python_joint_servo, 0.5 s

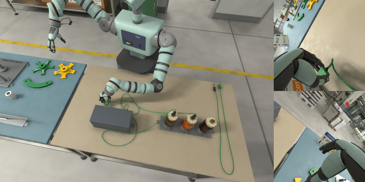R joints 24 126 -1 116 128 -67 52, 420 -360 317, 0 0 -100, 100 0 0, 81, tips 13 -10 103, 18 89 104, 3 90 105. L joints 58 19 -38 89 80 -99 8, 520 -4 46, 15 19 -97, -26 95 15, 19, tips 13 -23 104, 18 -55 105, 3 -55 105. Torso joints 261. Base. Camera 866 378 916, -50 -22 -84, -43 90 1
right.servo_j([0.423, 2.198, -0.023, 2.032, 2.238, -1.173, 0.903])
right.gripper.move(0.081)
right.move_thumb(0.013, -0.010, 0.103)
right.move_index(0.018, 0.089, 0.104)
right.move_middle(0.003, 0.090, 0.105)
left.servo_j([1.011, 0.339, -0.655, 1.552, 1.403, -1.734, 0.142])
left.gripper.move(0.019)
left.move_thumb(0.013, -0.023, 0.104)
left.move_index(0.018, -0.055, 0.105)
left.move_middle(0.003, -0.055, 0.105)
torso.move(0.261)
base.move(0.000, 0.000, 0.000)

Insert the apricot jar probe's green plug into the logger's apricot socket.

right.servo_j([0.423, 2.197, -0.023, 2.031, 2.239, -1.173, 0.903])
left.servo_j([1.014, 0.336, -0.646, 1.516, 1.391, -1.706, 0.098])
left.gripper.move(0.005)
left.move_thumb(0.016, -0.042, 0.098)
left.move_index(0.017, -0.043, 0.101)
left.move_middle(0.003, -0.048, 0.102)
